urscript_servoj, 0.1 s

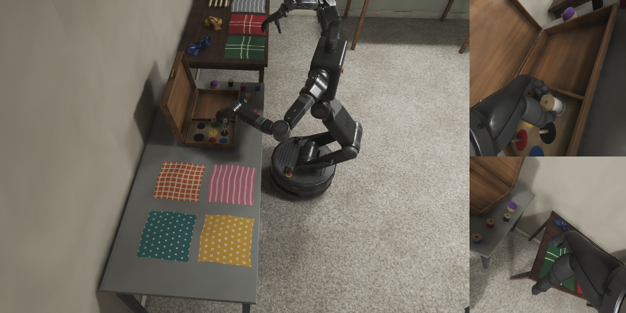R joints 129 75 -102 120 -92 75 -143, 421 -301 1123, 0 0 -100, 98 17 0, 96, tips 15 -12 123, 21 106 124, 4 106 125, -13 107 122, -28 104 102. L joints 40 63 -39 92 74 -55 -8, 514 372 864, 0 0 -100, -91 42 0, 28, tips 15 -24 124, 23 -68 125, 6 -66 125, -10 -43 56, -22 -42 51. Torso joints 294. Base. Camera -55 1702 2336, 22 -58 -78, -94 -34 -2
servoj([2.2491, 1.3061, -1.7855, 2.0964, -1.6024, 1.3078, -2.4943]) # right
rq_move(0) # right
set_thumb([0.015, -0.012, 0.123]) # right
set_index([0.021, 0.106, 0.124]) # right
set_middle([0.004, 0.106, 0.125]) # right
set_ring([-0.013, 0.107, 0.122]) # right
set_little([-0.028, 0.104, 0.102]) # right
servoj([0.6980, 1.0934, -0.6866, 1.6012, 1.2835, -0.9666, -0.1370]) # left
rq_move(180) # left
set_thumb([0.015, -0.024, 0.124]) # left
set_index([0.023, -0.068, 0.125]) # left
set_middle([0.006, -0.066, 0.125]) # left
set_ring([-0.010, -0.043, 0.056]) # left
set_little([-0.022, -0.042, 0.051]) # left
set_torso([0.294])
set_base([0.000, 0.000, 0.0000])

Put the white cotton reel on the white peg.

servoj([0.6927, 1.0949, -0.6871, 1.6022, 1.2822, -0.9623, -0.1368]) # left
rq_move(220) # left
set_thumb([0.016, -0.042, 0.120]) # left
set_index([0.022, -0.058, 0.123]) # left
set_middle([0.006, -0.058, 0.123]) # left
set_ring([-0.010, -0.043, 0.055]) # left
set_little([-0.021, -0.041, 0.052]) # left
